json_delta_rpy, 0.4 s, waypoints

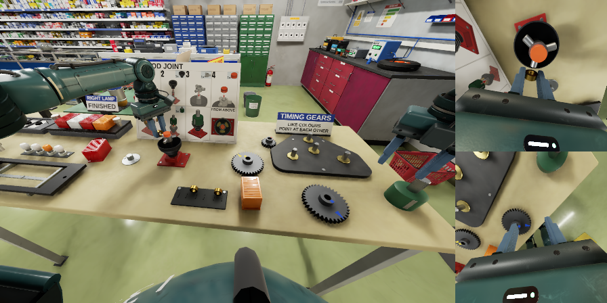R 401 -358 179, 1 -1 -100, -64 -77 0, 55. L 571 313 118, 0 1 -100, -88 48 1, 24. Base. Camera 114 9 421, 77 8 -63, 10 -99 0

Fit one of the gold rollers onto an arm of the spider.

{"right": {"position": {"x": -0.1, "y": -0.1, "z": 0.4}}, "left": {"position": {"x": -5.4, "y": -7.9, "z": -2.6}, "rotation": {"roll": 0.0, "pitch": 0.0, "yaw": -0.5}, "grip": 0.16}, "base": {"forward": 0.1, "left": 0.1, "turn_left": 0.0}}
